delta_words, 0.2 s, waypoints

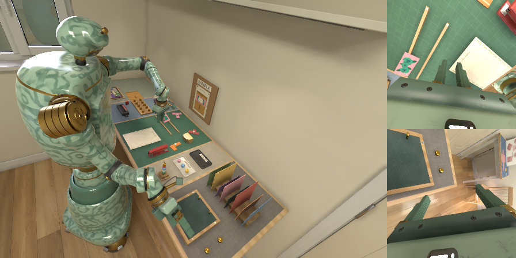R 56 632 281, 64 67 -38, 42 -72 -55, 110. L -115 674 960, -1 100 0, -54 0 -84, 22. Base. Camera 777, 9 59 80, 99 -15 0

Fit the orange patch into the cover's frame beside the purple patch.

R right 0 tipaway 0 L right 46 down 8 near 43 tipnear 1 cw 13
